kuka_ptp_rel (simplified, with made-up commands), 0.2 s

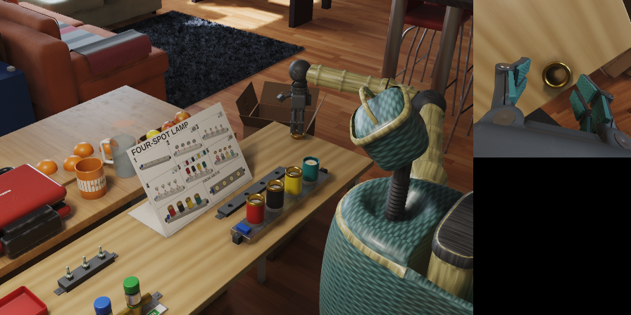R joints 114 71 71 89 -82 -95 -15, 726 -590 62, -1 1 -100, 55 -84 -1, 76. Torso joints 492. Base. Camera -328 1010 1120, 55 -64 -54, -76 -65 -1

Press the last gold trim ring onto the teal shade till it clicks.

PTP_REL {A1 -0.22, A2 -0.29, A3 -0.33, A4 -0.56, A5 -0.07, A6 -0.01, A7 -0.34}
